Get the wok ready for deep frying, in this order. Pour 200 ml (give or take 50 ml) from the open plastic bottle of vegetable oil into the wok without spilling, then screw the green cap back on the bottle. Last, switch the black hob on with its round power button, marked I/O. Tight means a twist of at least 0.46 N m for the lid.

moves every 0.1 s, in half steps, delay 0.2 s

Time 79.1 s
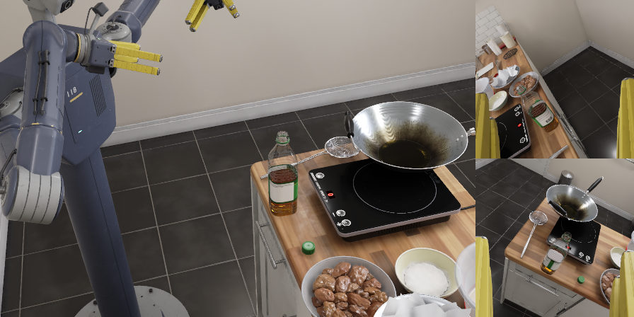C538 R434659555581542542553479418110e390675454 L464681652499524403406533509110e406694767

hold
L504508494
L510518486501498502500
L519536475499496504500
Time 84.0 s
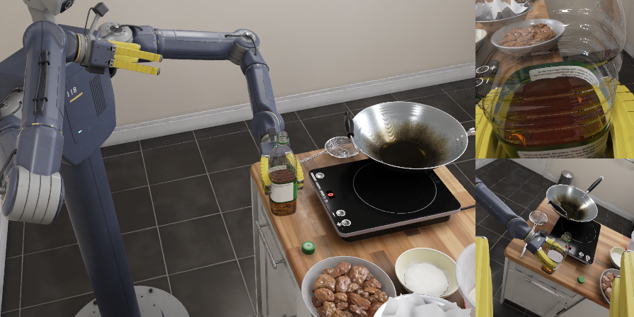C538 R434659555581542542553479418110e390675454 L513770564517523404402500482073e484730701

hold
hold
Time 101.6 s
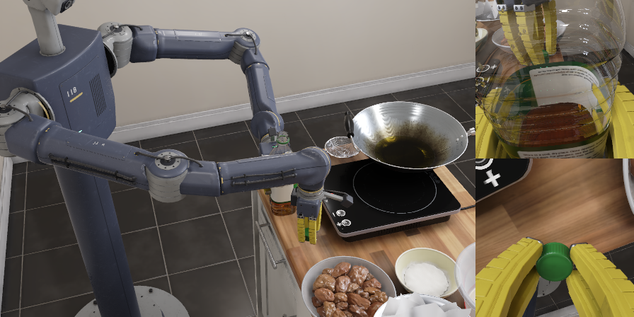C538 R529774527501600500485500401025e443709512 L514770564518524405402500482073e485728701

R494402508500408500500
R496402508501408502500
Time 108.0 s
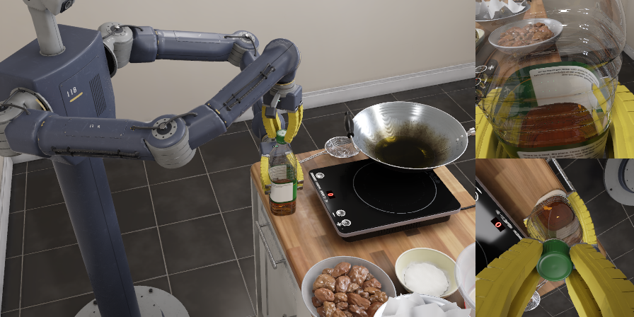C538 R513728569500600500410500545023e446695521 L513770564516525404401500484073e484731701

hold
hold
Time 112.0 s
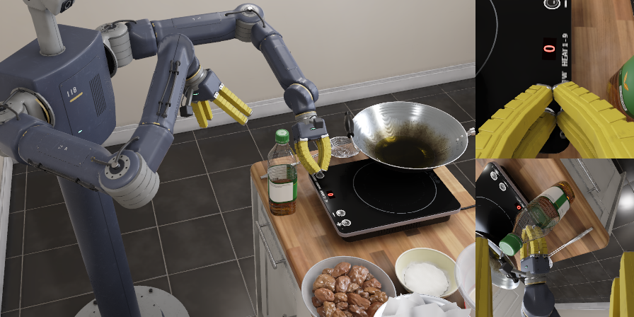C538 R476712565547588505421539548110e428692484 L540775583518571432407490464000e490705696

L499490504
L498472507
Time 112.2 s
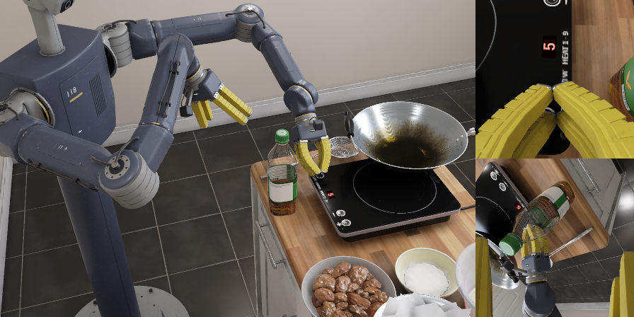C538 R476712565547588505421539548110e428692484 L540775583519571432407490464000e490705696

L498456511
L495442516
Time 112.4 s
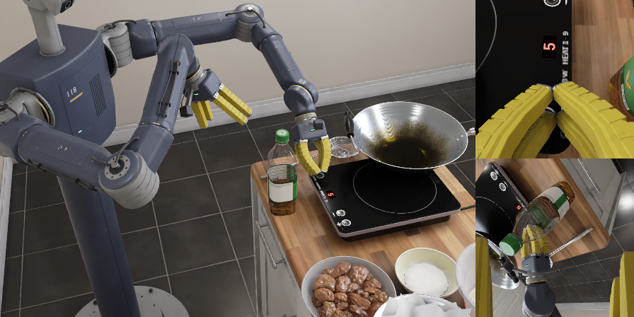C538 R477712565547588505421539548110e428692484 L540773584519571432407490464000e490703697

L493432523500500500540
L491426530500500500540
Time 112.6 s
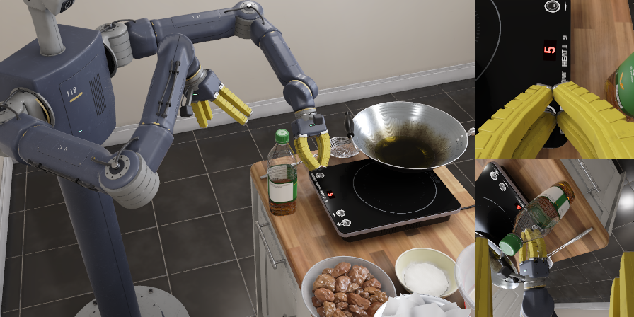C538 R477712565547588505421539548110e428692484 L539768585519571432407490464000e489700699

L489422537500500500540
L486420547500500500540
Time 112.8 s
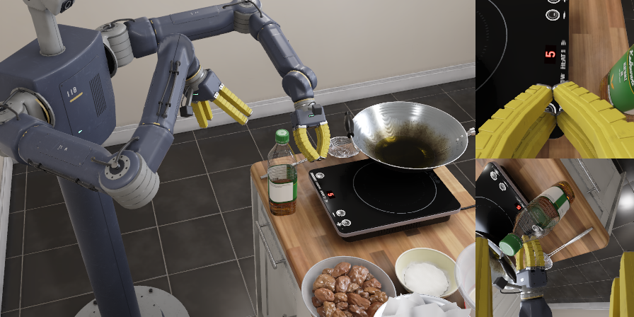C538 R476712565547588505421539548110e428692484 L538760588519570432407490464000e487696704

L486422551501500502540
L486432547501502502540e472468543
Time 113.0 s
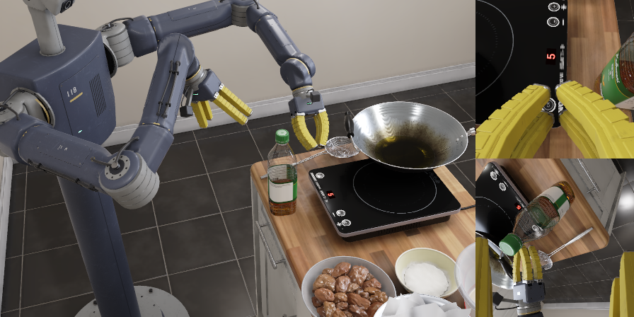C538 R477712565547588505421539548110e428692484 L537751593520570432407491464017e484692709

L489446537500502500540
L494462525500500500540
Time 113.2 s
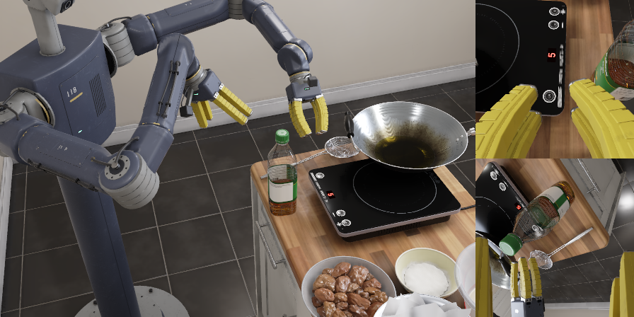C538 R476712565547588505421539548110e428692484 L536743599519570432407490464044e481689714

L495476516501500502540
L498490507501500502532
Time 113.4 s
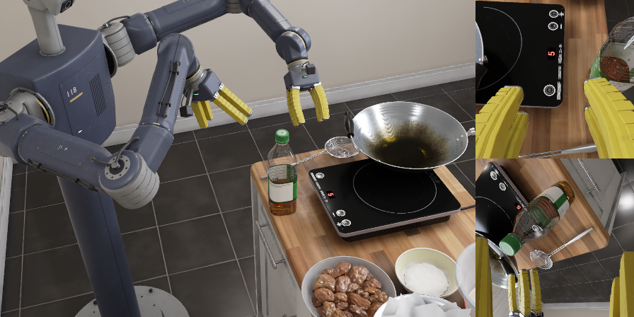C538 R476712565547588505421539548110e428692484 L535737603519570432407491464071e479687717

hold
hold
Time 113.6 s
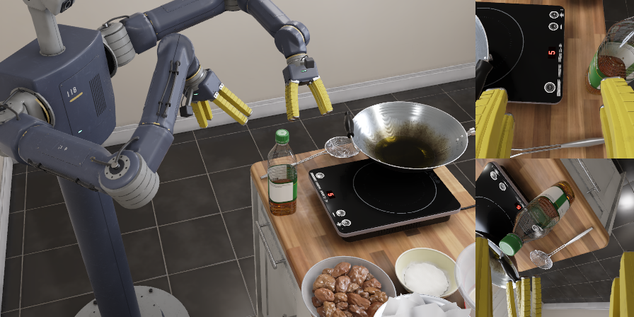C538 R476712565547588505421539548110e428692484 L534735604519571432407490464098e478687718

hold
hold
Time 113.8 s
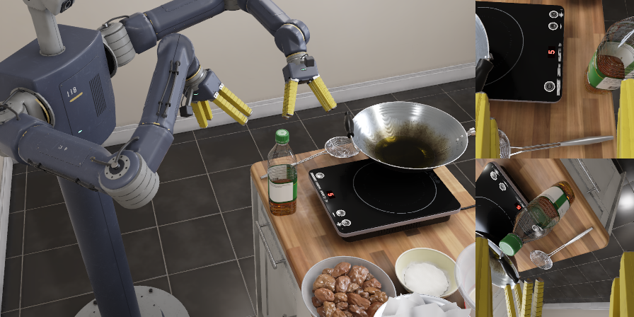C538 R476712565547588505421539548110e428692484 L534735604519571432407490464110e478687718

hold
hold
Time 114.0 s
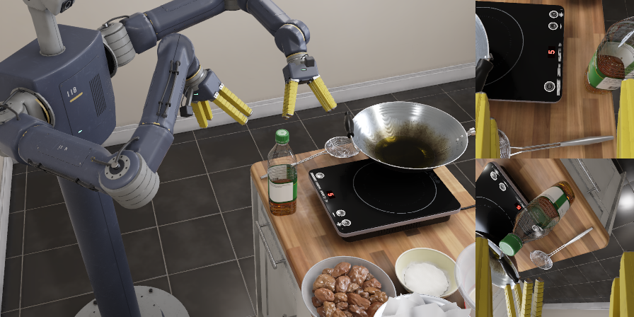C538 R476712565547588505421539548110e428692484 L534735604519571432407490464110e478687718

hold
hold
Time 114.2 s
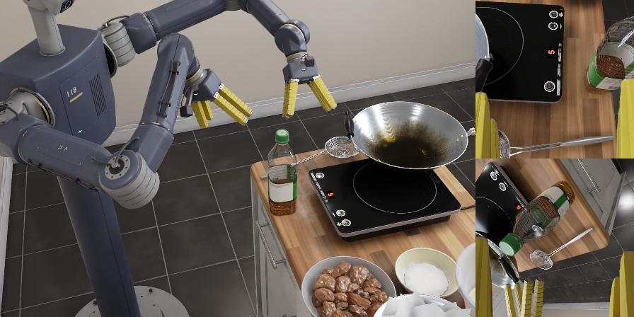C538 R476712565547588505421539548110e428692484 L534735604519571432407490464110e478687718

hold
hold
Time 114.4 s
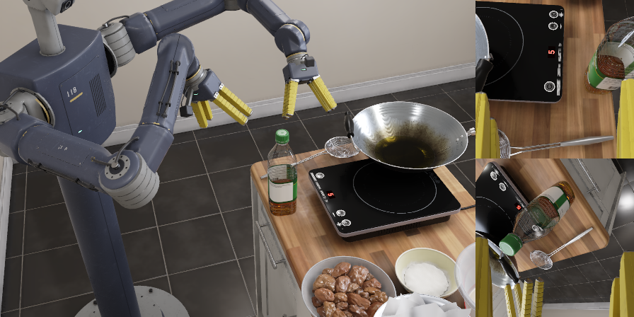C538 R476712565547588505421539548110e428692484 L534735604519571432407490464110e478687718

hold
hold
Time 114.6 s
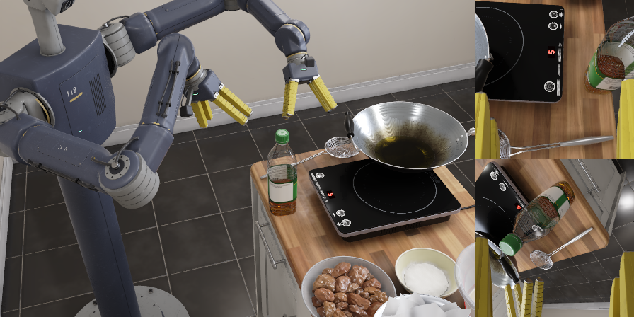C538 R476712565547588505421539548110e428692484 L534735604519571432407490464110e478687718

hold
hold
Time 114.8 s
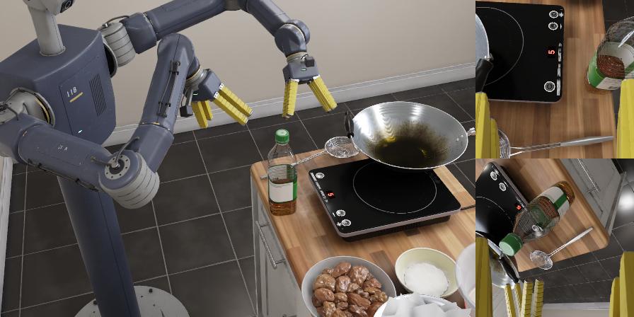C538 R476712565547588505421539548110e428692484 L534735604519571432407490464110e478687718

hold
hold
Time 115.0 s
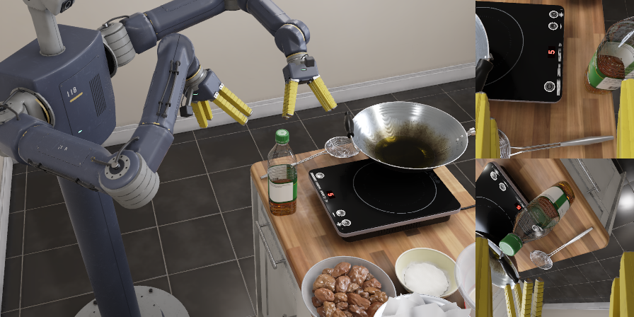C538 R476712565547588505421539548110e428692484 L534735604519571432407490464110e478687718

hold
hold
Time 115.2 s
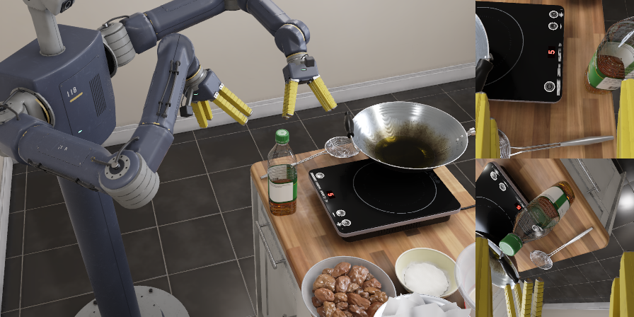C538 R476712565547588505421539548110e428692484 L534735604519571432407490464110e478687718

done
